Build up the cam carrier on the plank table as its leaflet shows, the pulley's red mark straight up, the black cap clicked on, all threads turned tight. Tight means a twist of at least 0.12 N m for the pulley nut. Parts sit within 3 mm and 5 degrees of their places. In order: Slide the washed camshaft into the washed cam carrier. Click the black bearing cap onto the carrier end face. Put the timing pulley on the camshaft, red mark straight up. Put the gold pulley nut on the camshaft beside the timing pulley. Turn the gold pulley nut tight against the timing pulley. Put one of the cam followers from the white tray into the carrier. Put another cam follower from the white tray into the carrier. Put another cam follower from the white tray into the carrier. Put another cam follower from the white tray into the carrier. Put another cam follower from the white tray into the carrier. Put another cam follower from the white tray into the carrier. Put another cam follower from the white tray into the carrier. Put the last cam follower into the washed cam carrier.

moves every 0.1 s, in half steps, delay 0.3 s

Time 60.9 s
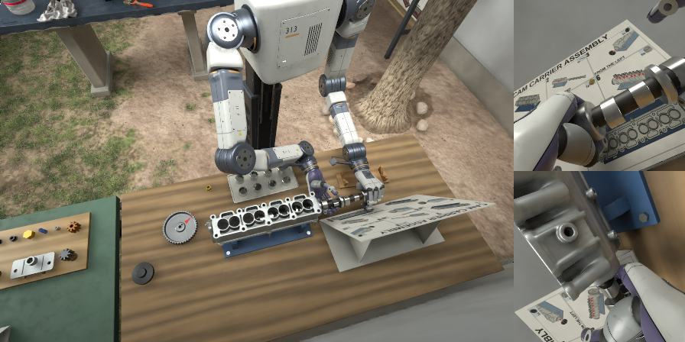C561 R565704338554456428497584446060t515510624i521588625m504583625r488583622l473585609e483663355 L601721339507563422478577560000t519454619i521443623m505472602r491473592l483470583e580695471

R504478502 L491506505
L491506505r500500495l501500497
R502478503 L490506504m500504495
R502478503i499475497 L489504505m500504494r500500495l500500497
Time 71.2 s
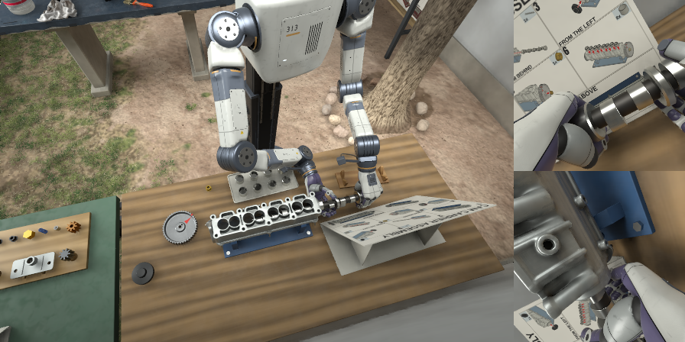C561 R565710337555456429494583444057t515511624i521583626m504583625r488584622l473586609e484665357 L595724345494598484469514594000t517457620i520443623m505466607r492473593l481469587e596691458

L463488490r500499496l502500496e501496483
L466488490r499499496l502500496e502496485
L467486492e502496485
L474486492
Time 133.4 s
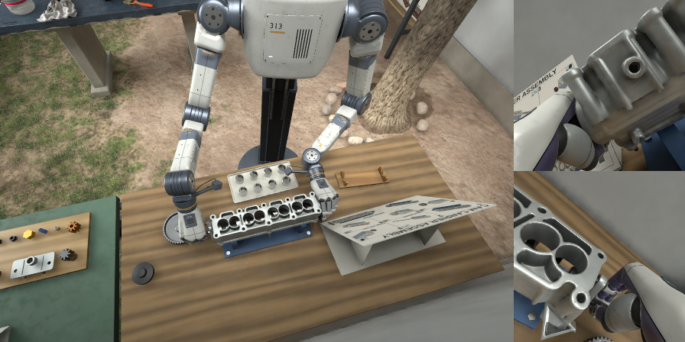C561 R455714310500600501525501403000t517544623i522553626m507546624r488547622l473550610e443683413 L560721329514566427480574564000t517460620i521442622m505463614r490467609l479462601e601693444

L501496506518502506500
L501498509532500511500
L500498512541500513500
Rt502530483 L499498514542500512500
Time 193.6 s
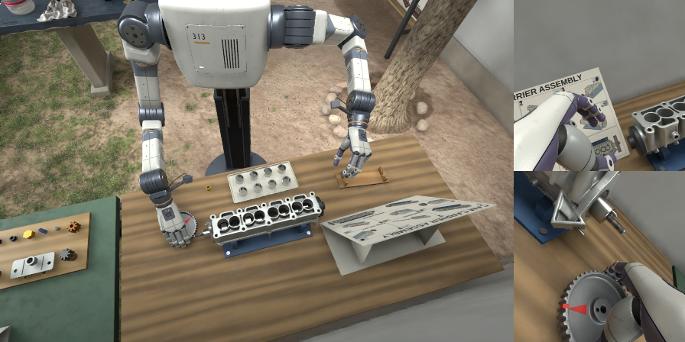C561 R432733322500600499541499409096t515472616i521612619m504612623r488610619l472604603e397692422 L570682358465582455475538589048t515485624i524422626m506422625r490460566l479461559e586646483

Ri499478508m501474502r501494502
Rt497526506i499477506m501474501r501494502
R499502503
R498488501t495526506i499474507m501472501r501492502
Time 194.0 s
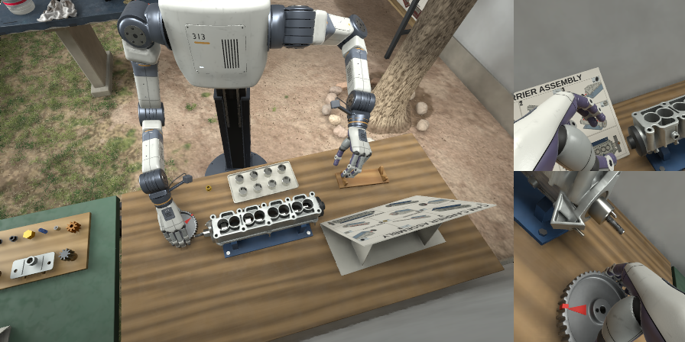C561 R432733322501600498541498409096t517477618i521612621m504610624r487609620l472599605e397692422 L570682358465582455475538589048t515485624i524422626m506422625r490460566l479461559e586646483

R500472500
R500452500t493527506i499474507m501471501r501491502l501498501
R502436499
R500430500
R502434499t492527506i499474506m502471501l501498501
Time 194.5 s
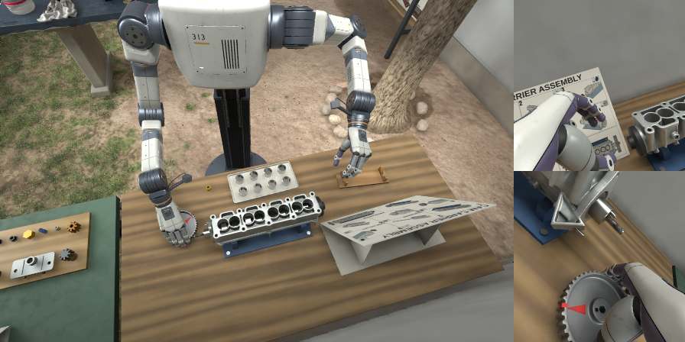C561 R432732323500600500541500409096t518477618i521612621m503610624r487609620l472599605e397692422 L570682358465583455475538589048t515485624i524422626m506422625r490460566l479461559e586646483

R501448497
R500466500
hold
R501490502
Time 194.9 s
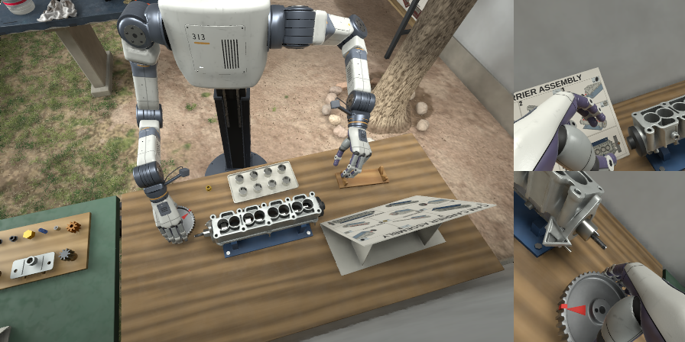C561 R432720323500600500541500409096t517476618i522612621m503610624r487608620l473599605e396692419 L570682358465582455475538589048t515485624i524422626m506422625r490460566l479461559e586646483

Rt492528506r501491502l500497501
hold
R500494500
R501480497505502492500i498475506m502470500l501504498
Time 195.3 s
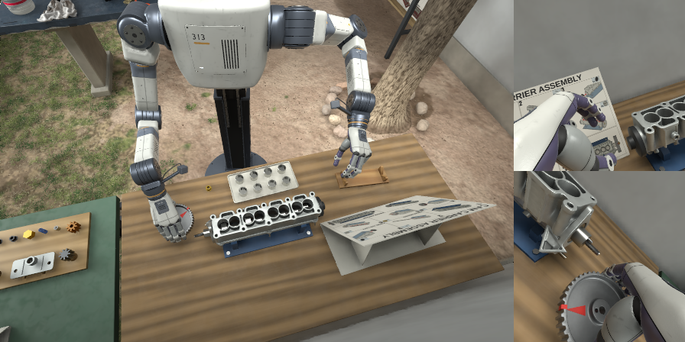C561 R432717323500600500541500409096t517476618i522611621m503610625r488608620l473599605e395692418 L570682358465583455475538589048t515485624i524422626m506422625r490460566l479461559e586646483

R501462490511506484500
R502448485516510476500
R501444483520512471500t493527506l499499500
R501448483521512469500
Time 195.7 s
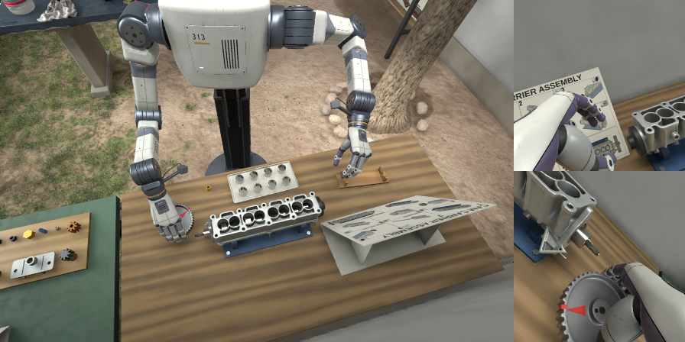C561 R432716322501600501541500409096t516476618i522611621m503610625r488608620l472599605e395691418 L570682358465582455475538589048t515485624i524422626m506422625r490460566l479461559e586646483

R501458483521512469500t494527506r502490503l499502499e492486460
R501470483522512468500m503470501l499505497e489488467
R498480482522512468500e497490472
R501486483521512466500t495527506m502469501r501488503l500501499e511496477
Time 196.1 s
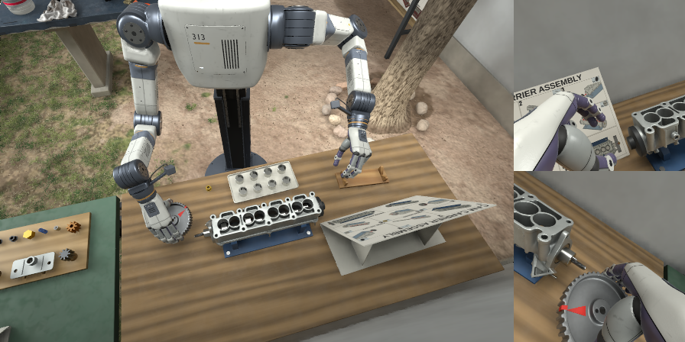C561 R433706320520597512534505406096t515476618i522611621m503610624r487608620l473600604e397690410 L570682358465583455475538589048t515485624i524422626m506422625r490460566l479461559e586646483

R501492483521512469500e503494482
R502496485521514469500e491492485
R500500484521514469500e489492486
R500500484520512467500e501494486
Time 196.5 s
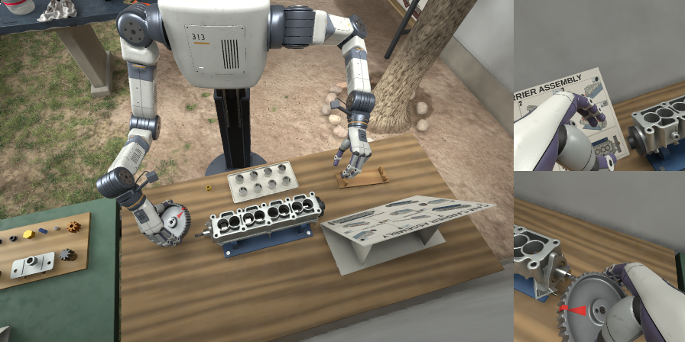C561 R434702317542588523529511405096t515476618i522611621m504610625r488609621l472605601e397688404 L570682358465583455475538589048t515485624i524422626m506422625r490460566l479461559e586646483

R500500484520512467500e501494486
R502500485521512469500e493492488
R502502485521514469500e494494487
R502502485521512469500e504496488
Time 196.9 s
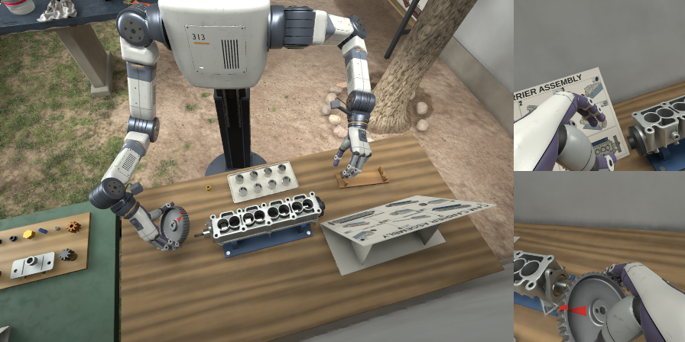C561 R435702314562573530524519405096t515476618i522611621m503610625r487608621l472605602e396687401 L570682358465582455475538589048t515485624i524422626m506422625r490460566l479461559e586646483

R503502486522512468500t497527506i498475506r502487503l500501500e504496488
R503504486522512468500e496494490
R503510486521514469500e498496492
R503518486521514469500i497475506l500498501e500496493
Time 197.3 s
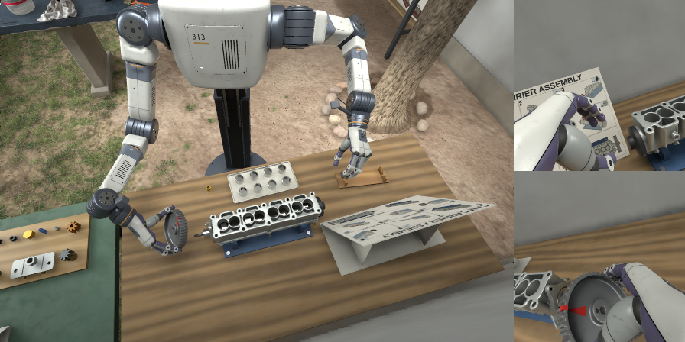C561 R436702311578553533521527406096t514476618i521611621m503610625r487608621l472605602e396686399 L570682358465583455475538589048t515485624i524422626m506422625r490460566l479461559e586646483

R504524488521512469500e499496491
R506532487522512468500e504496488
R507538489521512469500
R519534493518512472500t497528506r502486503l500501499
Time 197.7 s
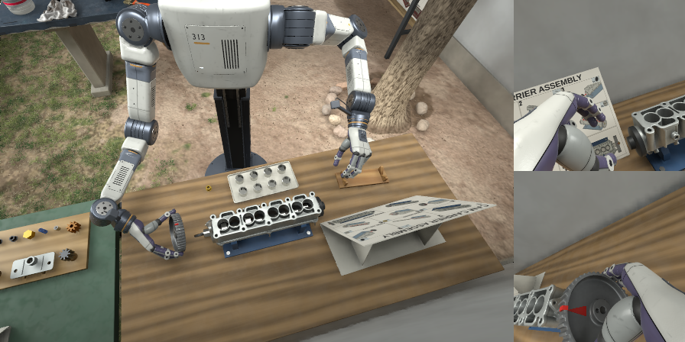C561 R437704308590530532520536409096t514476618i521611621m503610625r487608621l472605602e396685397 L570682358465583455475538589048t515485624i524422626m506422625r490460566l479461559e586646483

R533526501514508480500
R541512505507504489500
R536504509502502496500
R523496507
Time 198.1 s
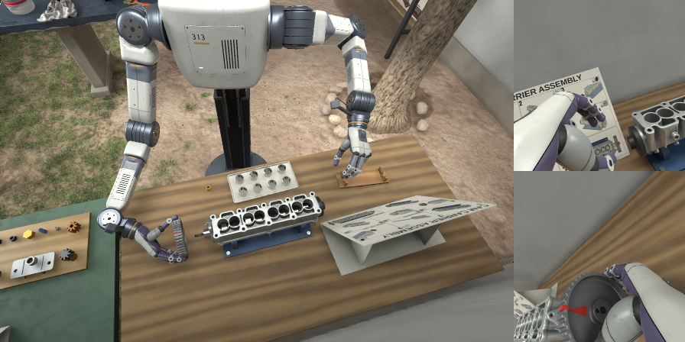C561 R439710305596506527522543413096t514477618i521612621m503610625r487608621l472604602e399684394 L570682358465583455475538589048t515485624i524422626m506422625r490460566l479461559e586646483

hold
hold
hold
hold
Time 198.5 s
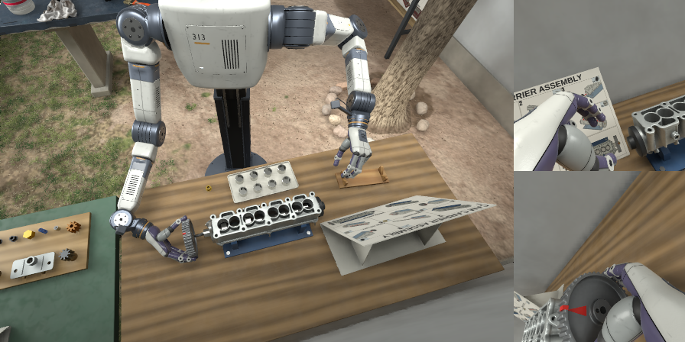C561 R446712306597500525522545414096t514477618i520612621m503610625r487608621l472605601e403686396 L570682358465582455475538589048t515485624i524422626m506422625r490460566l479461559e586646483

hold
R499498503
hold
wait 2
R506494501503500501500
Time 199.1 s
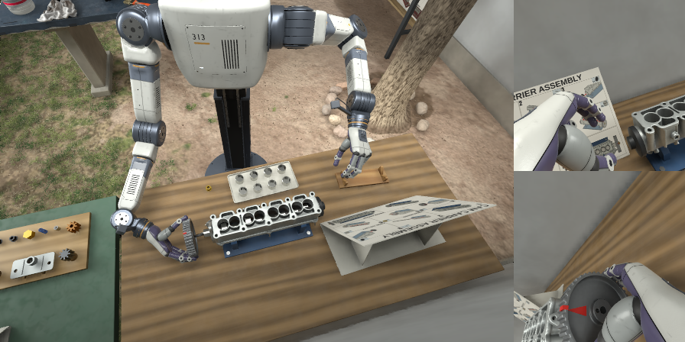C561 R446712306597500525522545414096t515477618i520612621m503610625r487608621l472605601e403686396 L570682358465582455475538589048t515485624i524422626m506422625r490460566l479461559e586646483

R509494504e493500504
R515494505503500501500e489500505
R512496504e487500506
hold
R504498502
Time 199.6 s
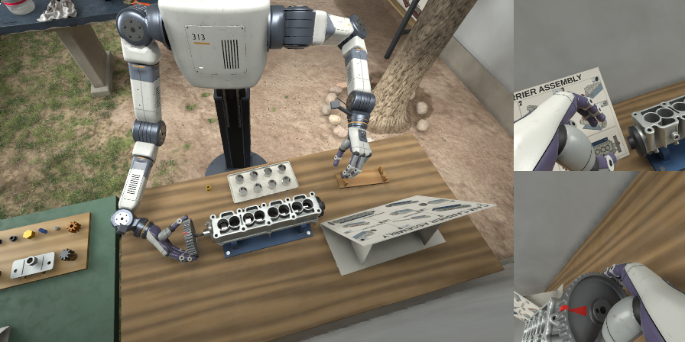C561 R447711306597500525522546414096t515477618i520612621m503610625r487608621l472605601e403686396 L570682358465583455475538589048t515485624i524422626m506422625r490460566l479461559e586646483

hold
hold
R507498503
R515498505e496502505
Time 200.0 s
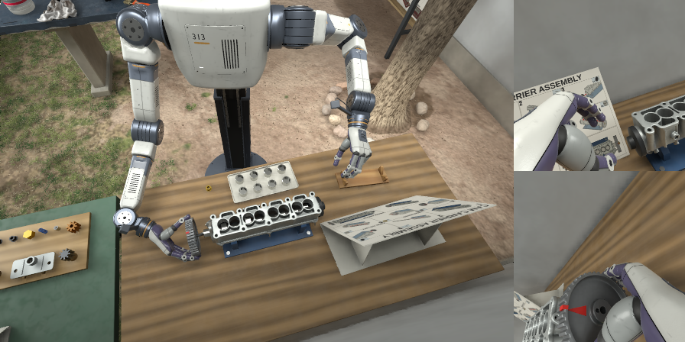C561 R448711307597500525522547414096t515477618i520612621m503610625r487608621l472605601e401686397 L570682358465582455475538589048t515485624i524422626m506422625r490460566l479461559e586646483

R520498506e493502507
R520498506e491502505
R520498506e494502506
R520498506e494502506
R520498506e494500506
